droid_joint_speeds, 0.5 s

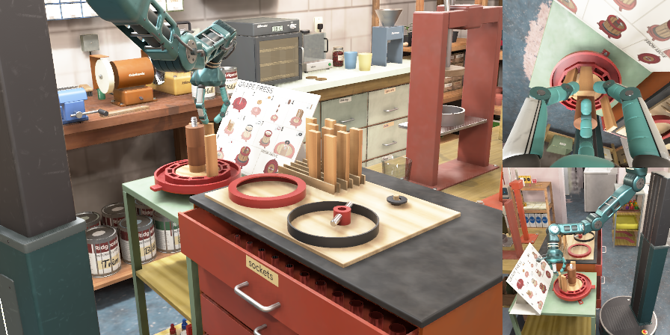R joints -18 48 51 34 -82 123, 594 233 109, -8 -2 -100, -23 -97 4, 27, tips 0 -22 152, 19 11 153, -18 11 152. Torso joints 834. Base. Camera -541 -871 481, 73 61 -32, 63 -77 -4

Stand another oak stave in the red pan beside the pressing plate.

[0.27, -0.07, 0.49, 0.09, -0.45, 0.00, 0.83, 0.000, 0.002, -0.001, 0.000, 0.000, 0.000, 0.000, 0.000, 0.000, 0.000, 0.000, 0.000, 0.000]
